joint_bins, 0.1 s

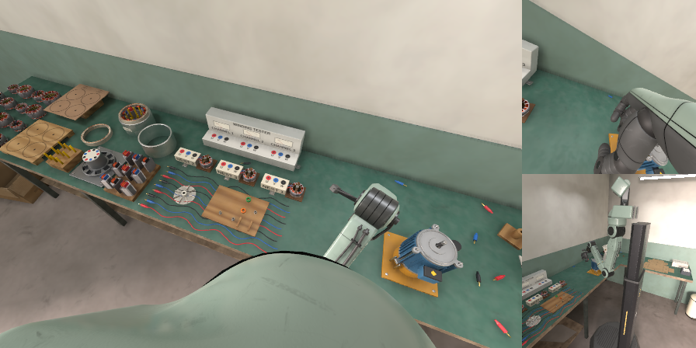R joints 23 5 130 -2 -97 5, 521 -166 256, 4 2 -100, 88 -47 3, 30, tips 21 22 132, 22 88 131, 7 52 90, -14 48 80. Torso joints 753. Base. Head 19 54. Camera 98 24 923, 55 19 -81, 33 -94 0

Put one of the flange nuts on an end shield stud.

118 125 131 132 129 122 39 128 131 128 128 125 128 128 128 128 128 128 128 128 128 128 128 128 128
